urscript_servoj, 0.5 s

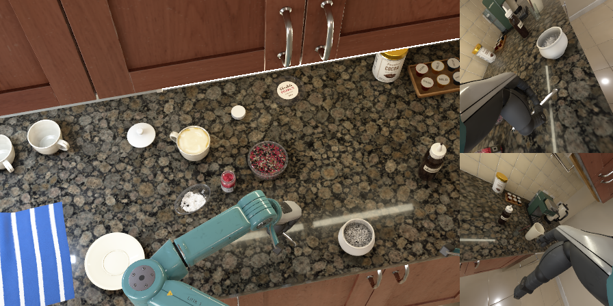R joints 122 14 -83 101 -101 96 -95, 463 1 286, 0 0 -100, 100 0 0, 96, tips 15 -12 123, 21 106 124, 4 106 125. L joints -37 73 42 128 73 -68 11, 355 406 46, -16 4 -99, -95 26 17, 0, tips 18 -35 107, 20 -48 105, 7 -45 63. Torso joints 314. Camera -174 126 1579, 37 29 -88, 57 -82 -4
servoj([2.1223, 0.2519, -1.4475, 1.7670, -1.7620, 1.6771, -1.6500]) # right
rq_move(0) # right
set_thumb([0.015, -0.012, 0.123]) # right
set_index([0.021, 0.106, 0.124]) # right
set_middle([0.004, 0.106, 0.125]) # right
servoj([-0.6477, 1.2704, 0.7335, 2.2345, 1.2752, -1.1921, 0.1997]) # left
rq_move(255) # left
set_thumb([0.018, -0.035, 0.107]) # left
set_index([0.020, -0.048, 0.105]) # left
set_middle([0.007, -0.045, 0.063]) # left
set_torso([0.314])

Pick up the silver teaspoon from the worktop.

servoj([-0.6050, 1.2794, 0.8165, 2.2465, 1.3503, -1.2956, 0.2003]) # left
set_thumb([0.020, -0.054, 0.094]) # left
set_index([0.022, -0.036, 0.097]) # left
